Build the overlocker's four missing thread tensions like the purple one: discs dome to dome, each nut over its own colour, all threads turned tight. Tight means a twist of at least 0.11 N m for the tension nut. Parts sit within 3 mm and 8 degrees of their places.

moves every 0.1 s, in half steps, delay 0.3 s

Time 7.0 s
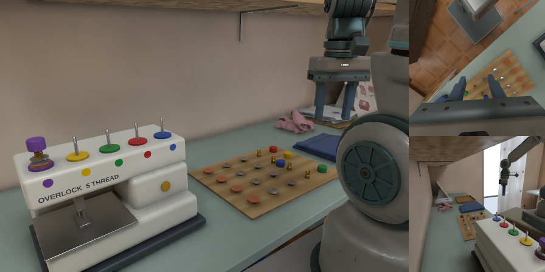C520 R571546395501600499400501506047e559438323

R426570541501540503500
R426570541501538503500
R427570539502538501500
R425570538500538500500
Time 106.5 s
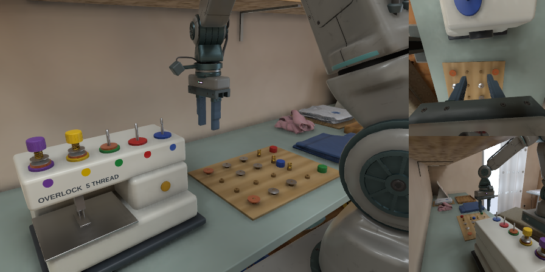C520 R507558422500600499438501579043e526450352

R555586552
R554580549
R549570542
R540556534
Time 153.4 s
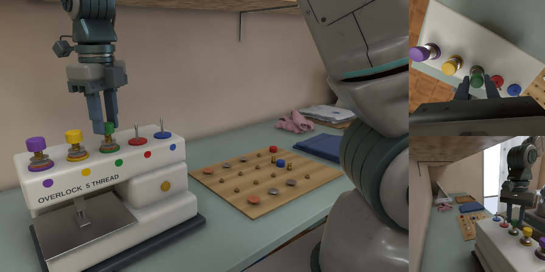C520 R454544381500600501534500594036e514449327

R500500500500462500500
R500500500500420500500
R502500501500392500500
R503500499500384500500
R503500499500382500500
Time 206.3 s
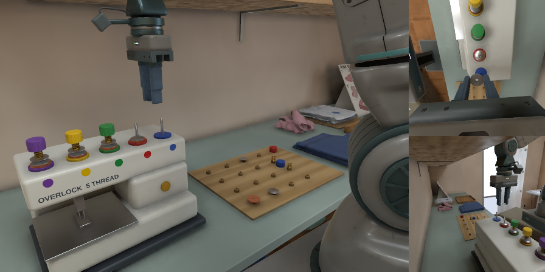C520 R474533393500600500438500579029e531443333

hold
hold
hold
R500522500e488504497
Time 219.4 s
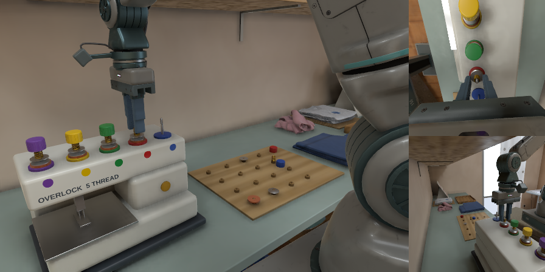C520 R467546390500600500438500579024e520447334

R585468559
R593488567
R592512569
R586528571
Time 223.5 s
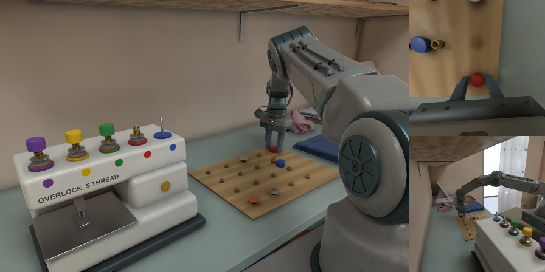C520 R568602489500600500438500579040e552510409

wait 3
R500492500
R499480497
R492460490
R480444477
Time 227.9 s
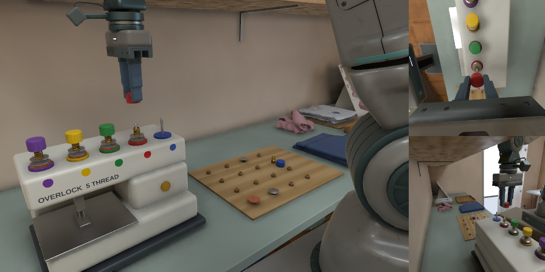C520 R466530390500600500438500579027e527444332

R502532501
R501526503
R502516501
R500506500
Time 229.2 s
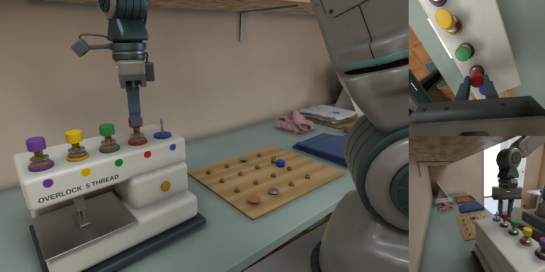C520 R466543390500600500478500597027e521446332

hold
hold
hold
R500502500500500500510
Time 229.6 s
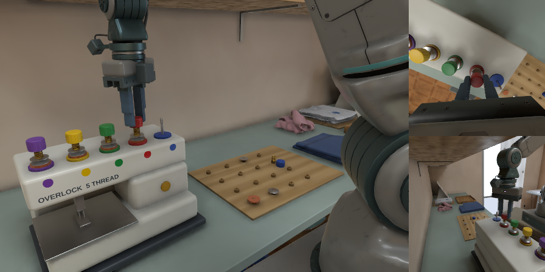C520 R466543390500600500542500591027e518447329

R500502500500500500509
hold
hold
R500500500500476500500
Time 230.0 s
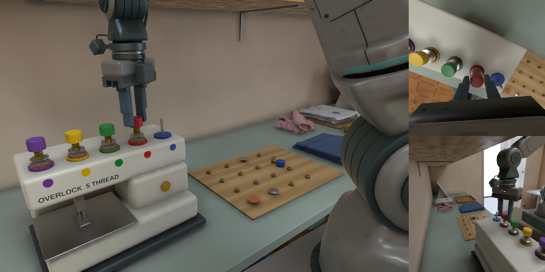C520 R466543390500600500542500591037e518447329

R500500500500434500500
R502500501500400500500
R502498501500386500500
R500498500500384500500
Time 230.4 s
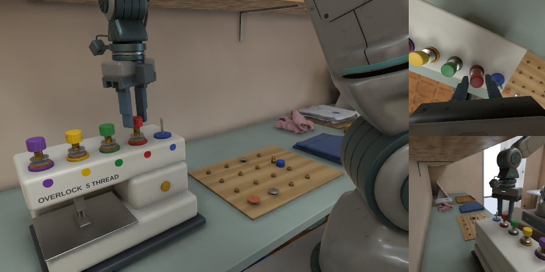C520 R466544390500600500532500595036e518447330

R500498500499384502500
R500500500499384502500
R500500500500384500500
R500500500502384501500
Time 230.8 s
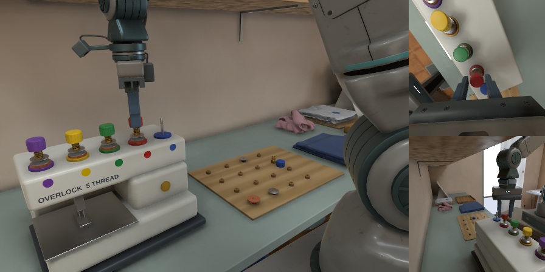C520 R466544390500600500456500590036e521446333

R500500500502384501500
R502500501500384500500
R500500500500384500500
R500500500500384500500
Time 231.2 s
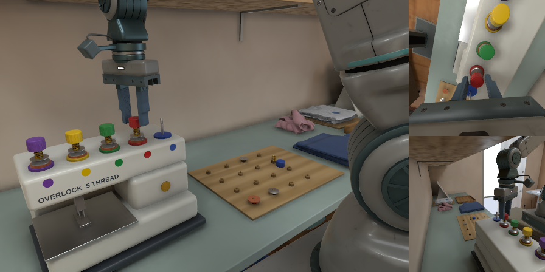C520 R466544390500600500408500539036e523446335

R500500500500384500500
R500500500500384500500
R500500500500386500500
R502498501502386501500
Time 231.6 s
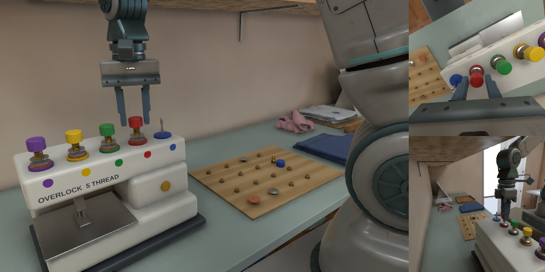C520 R466544390500600500412500452036e526446338

R502498501502384501500
R500500500500384500500
R500502500500384500500
R500500500500384500500
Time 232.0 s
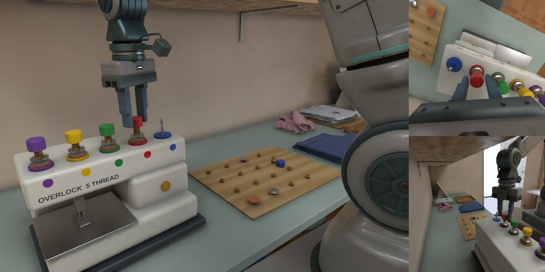C520 R466543390500600500474500404036e528446341

R500498500500384500500
R500500500500384500500
R500500500499384502500
R500500500499408502500
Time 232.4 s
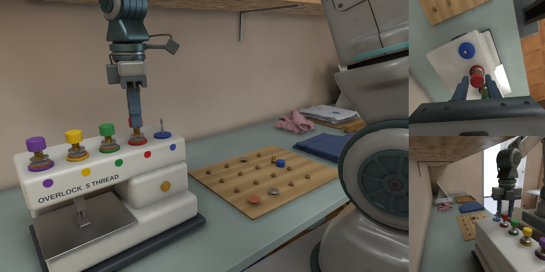C520 R466544390500600500543500410036e529446343

R500500500500452500500
hold
R500500500
R502500501502500501482
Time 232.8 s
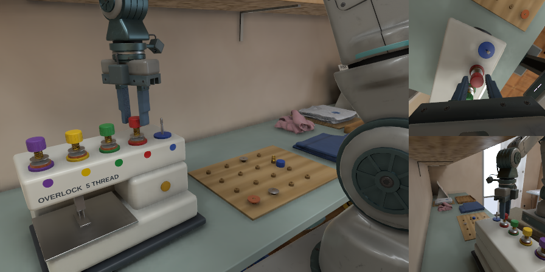C520 R467543390500600499593500464036e531446345

hold
R500500500500500500500
hold
R500500500500524500500
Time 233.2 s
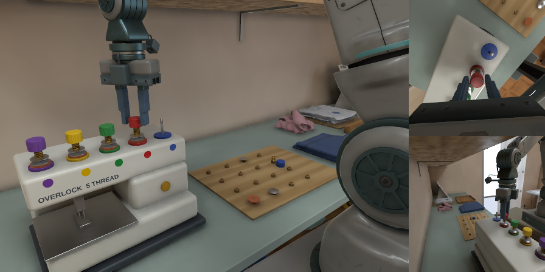C520 R466544390500600500595500470027e531446345

R500500500500568500500
R500500500500602500500
R500500500500614500500e486498483
R500500500500614500500
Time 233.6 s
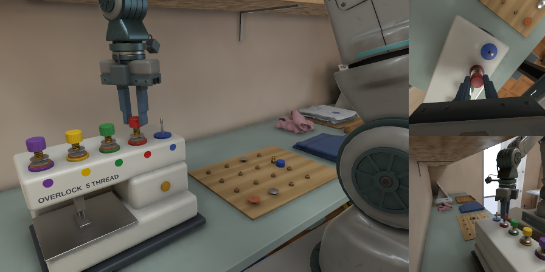C520 R466544390500600500594500465027e531446345

R500500500500616500500
R500500500498616499500
R500500500498616499500
R500500500500616500500
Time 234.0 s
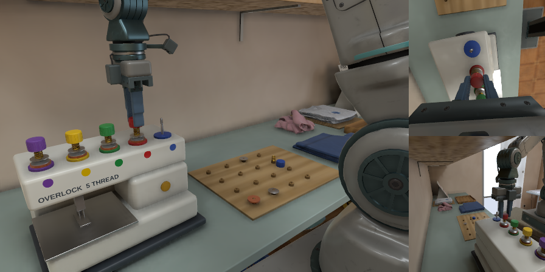C520 R466544390500600500546500411027e529446342

R500500500500616500500
R500500500497616501500
R500500500497616501500
R500500500498616499500
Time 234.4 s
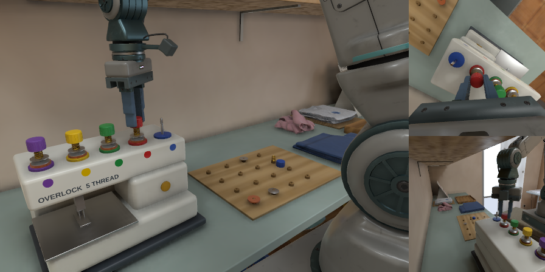C520 R467544390500600500467500406027e527445340

R499500502500616500500
R499500502500616500500
R499500502500616500500
R500502500500616500500
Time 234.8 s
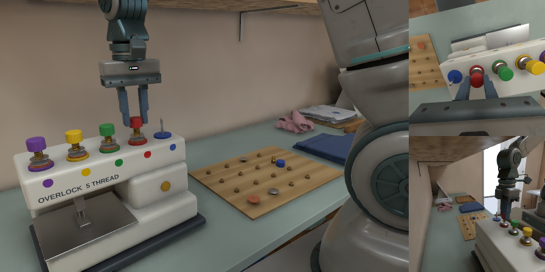C520 R466544390500600500409500458027e525446338

R500502500500616500500
R500502500498616499500
R500502500498616499500e483504484
R500502500500614500500
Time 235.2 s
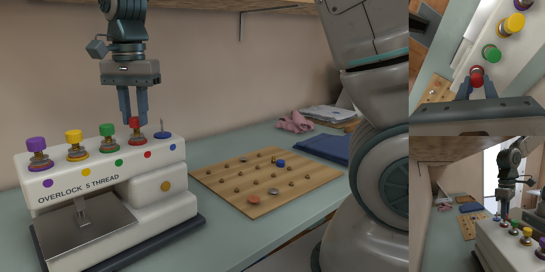C520 R466544390500600500411500546027e523446335

R500502500498614499500
R500502500498616499500
R500502500498616499500
R500502500498592499500
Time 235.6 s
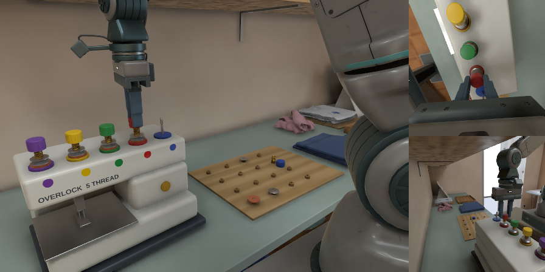C520 R466544390500600500462500593027e521446332

R500502500500550500500
hold
hold
hold
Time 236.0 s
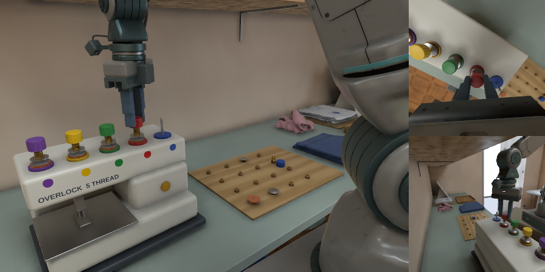C520 R466544390500600500536500593027e518447330

R500502500500498500510
R500502500498498499509
hold
R502498501500500500500
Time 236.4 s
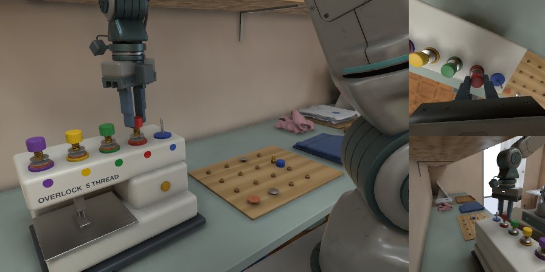C520 R466544390500600500543500590027e518447329

R502498501502476501500
R500498500502434501500
R500500500500400500500
R500500500500386500500
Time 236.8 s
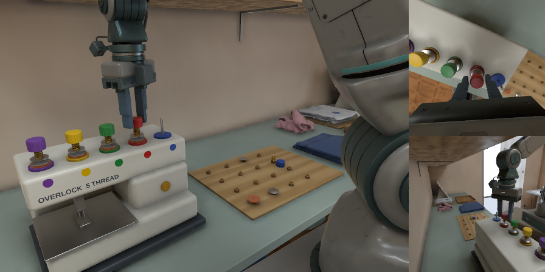C520 R466544390500600500542500591036e518447330

R500500500499384502500
R500500500499384502500
R500500500500384500500
R500500500502384501500
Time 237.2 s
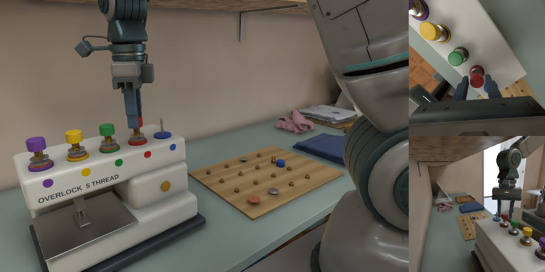C520 R466544390500600500475500597036e521446333

R500500500502384501500
R502500501500384500500
R500500500500384500500
R500500500500384500500
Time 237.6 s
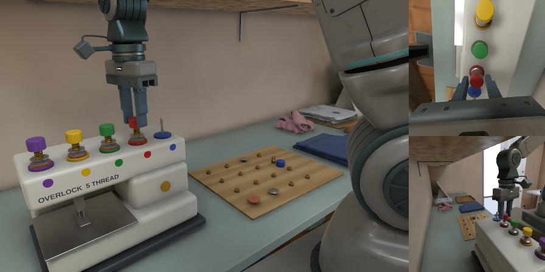C520 R466544390500600500413500549036e523446335

R501498498500384500500
R502498501500384500500
R500500500500384500500
R500500500502384501500
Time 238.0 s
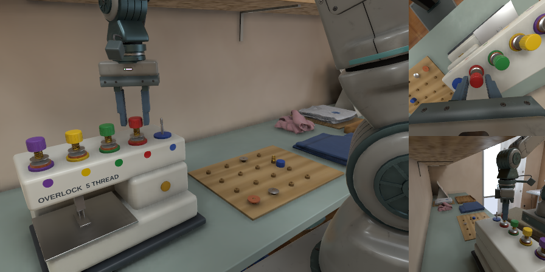C520 R466544390500600500402500480036e525446337

R500500500500384500500
R500500500500386500500
R500500500500386500500
R500500500501384503500
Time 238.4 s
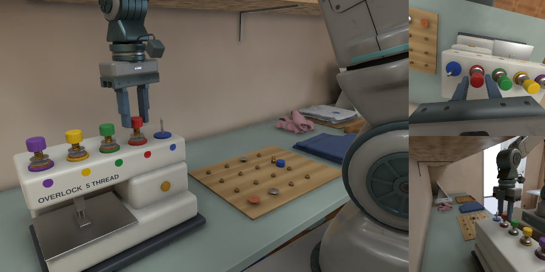C520 R466544390500600500447500415036e527446340

R502500501500384500500
R502500501500384500500
R500500500500384500500e504500506
R500500500501384503500
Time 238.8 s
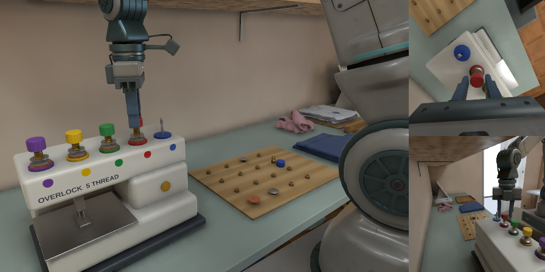C520 R466544390500600500534500406036e529446343

R501500498502408501500
R500500500500452500500
hold
hold
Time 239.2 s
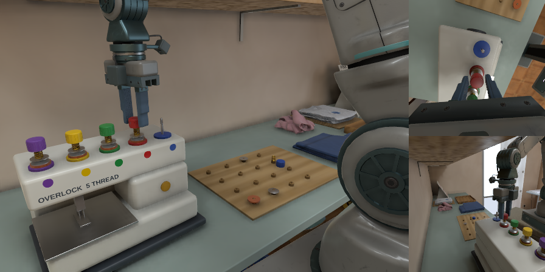C520 R466544390500600500591500458036e531446345

R502500501500500500482
hold
hold
hold
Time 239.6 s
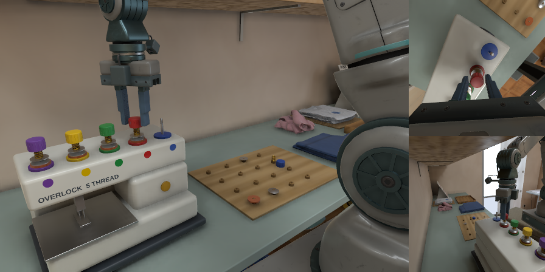C520 R466544390500600500595500470036e531446345

R500500500500524500500
R500500500500568500500
R500500500500602500500
R500500500500614500500
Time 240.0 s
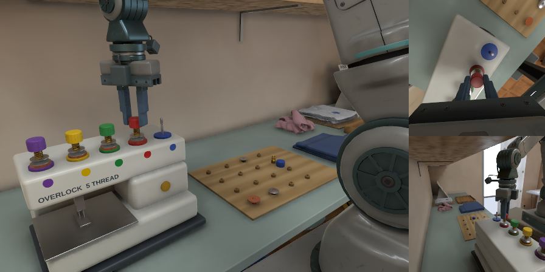C520 R466544390500600500595500469026e531446345

R500500500500614500500
R500500500498616499500
R500500500498616499500
R500500500498616499500
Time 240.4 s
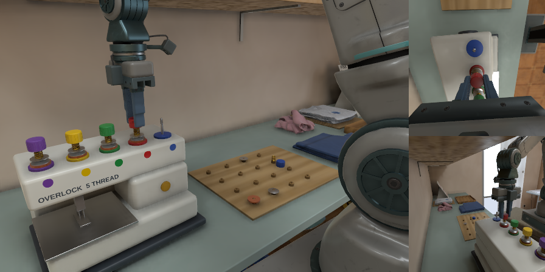C520 R466544390500600500546500411026e529446342

R500500500498616499500
R500500500498616499500
R500500500498616499500
R500500500498616499500
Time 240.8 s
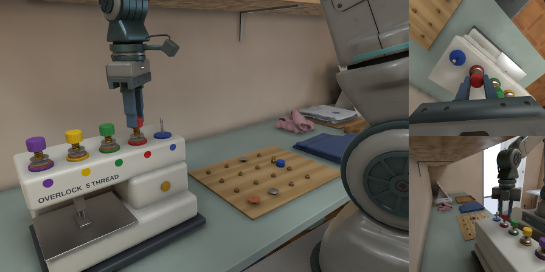C520 R466544390500600500477500403026e528446341

R500500500498616499500
R500500500500616500500
R500500500500616500500
R500500500500616500500
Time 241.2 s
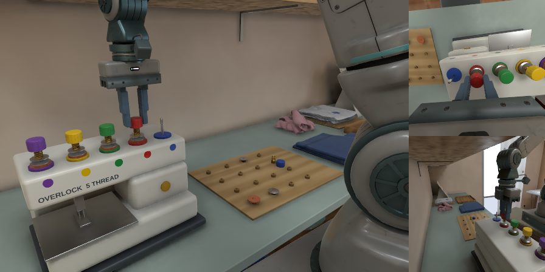C520 R466544390500600500414500450027e526446339

R500500500500616500500
R500500500500616500500
R500500500498616499500
R500500500498616499500e483504484
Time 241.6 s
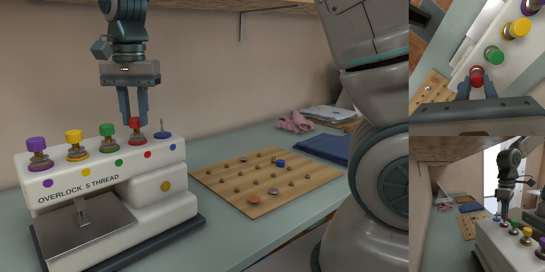C520 R466544390500600500407500537026e523446336

R500502500500614500500
R500502500498614499500
R500502500498616499500
R500502500498616499500
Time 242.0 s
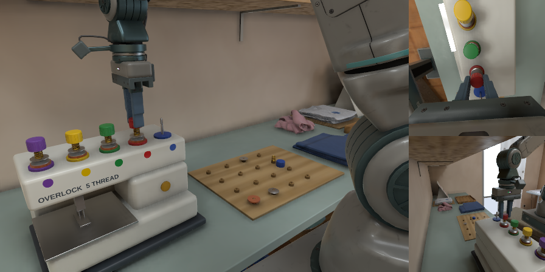C520 R466544390500600500454500589026e521446334

R500502500498592499500
R500502500498550499500
hold
hold
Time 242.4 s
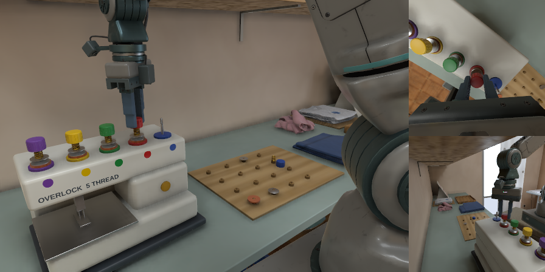C520 R466544390500600500536500593026e518447330

hold
R500502500500498500510
hold
R500500500
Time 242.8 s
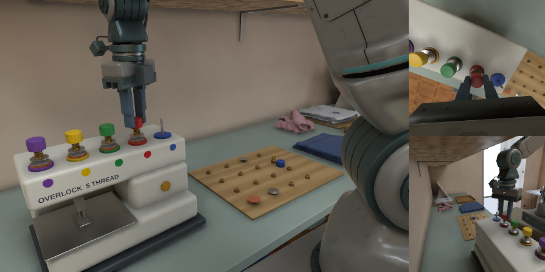C520 R466544390500600500543500590026e518447330

hold
R500498500499476502500
R500500500499434502500
R502500501500400500500
R502500501500386500500
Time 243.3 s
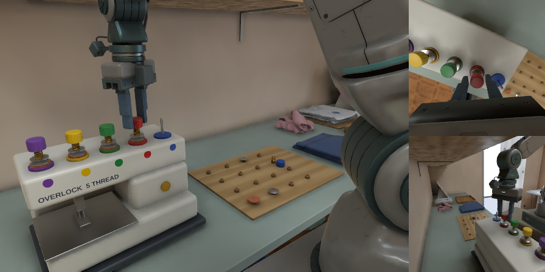C520 R466544390500600500542500591036e518447330

R500498500500384500500
R500500500502384501500
R500500500502384501500
R500500500500384500500
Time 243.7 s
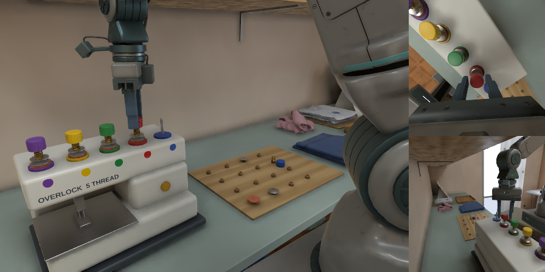C520 R466544390500600500475500597036e521446333

R500500500500384500500
R500500500500384500500
R500500500500384500500
R500498500500384500500
